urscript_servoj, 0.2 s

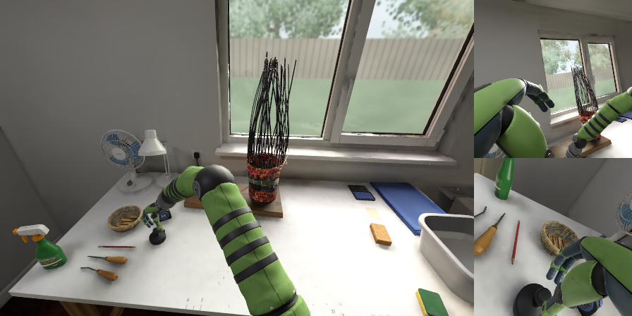R joints -4 55 -14 76 39 17 -67, 817 -222 87, 5 1 -100, 91 42 5, 58, tips 14 5 146, 24 77 144, 7 77 144. L joints 15 31 21 64 50 78 -66, 666 150 559, -15 -72 -68, -42 67 -61, 118, tips 15 27 141, 23 -110 144, 6 -110 144. Torso joints 580. Head -40 29. Camera 44 -58 840, 67 -56 -49, -64 -77 0
servoj([-0.0624, 0.9528, -0.2434, 1.3295, 0.6868, 0.3025, -1.1700]) # right
rq_move(131) # right
set_thumb([0.014, 0.005, 0.146]) # right
set_index([0.024, 0.077, 0.144]) # right
set_middle([0.007, 0.077, 0.144]) # right
servoj([0.2666, 0.5354, 0.3598, 1.1157, 0.8676, 1.3570, -1.1444]) # left
rq_move(0) # left
set_thumb([0.015, 0.027, 0.141]) # left
set_index([0.023, -0.110, 0.144]) # left
set_middle([0.006, -0.110, 0.144]) # left
set_torso([0.580])
set_head([-0.6997, 0.5057])

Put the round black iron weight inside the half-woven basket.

servoj([-0.0350, 0.9763, -0.2113, 1.3255, 0.6900, 0.2766, -1.1935]) # right
rq_move(130) # right
set_thumb([0.014, 0.003, 0.145]) # right
set_index([0.024, 0.077, 0.143]) # right
